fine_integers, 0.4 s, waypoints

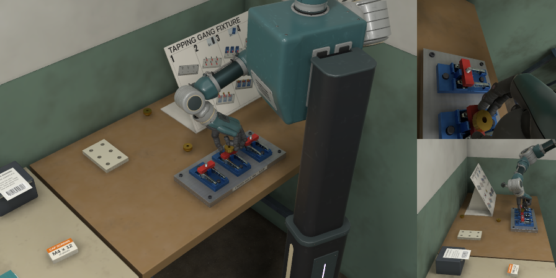R 306 64 82, -3 -4 -100, -27 -96 5, 29, tips 15 25 124, 24 69 125, 6 69 125, -10 40 66, -21 39 59. Base. Camera -883 628 1159, 72 -30 -62, -39 -92 0
30570,6401,8183,30656,-4303,-331,2916,1524,2483,12422,2424,6864,12547,650,6934,12487,-968,4024,6576,-2136,3886,5930,0,0,0

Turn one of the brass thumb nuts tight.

30585,6448,8130,30935,-1382,44,1053,1573,3287,12276,2337,6303,12478,650,6499,12397,-952,3978,6541,-2126,3942,5830,-9,5,0
